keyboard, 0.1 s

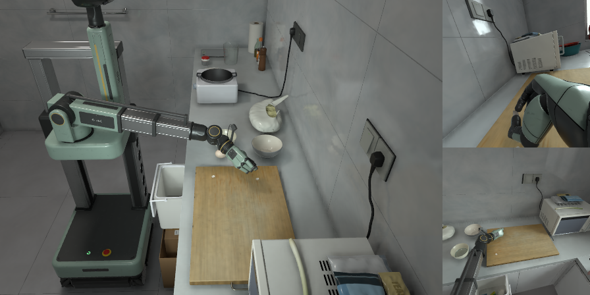R 156 904 1098, 79 61 -5, 11 -21 -97, 1, tips 17 34 106, 18 57 108, 6 43 70, -10 41 62. Camera 1003, 0 59 81, 100 -1 0

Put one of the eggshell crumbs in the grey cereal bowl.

> d8 f1 w21 q2 x1
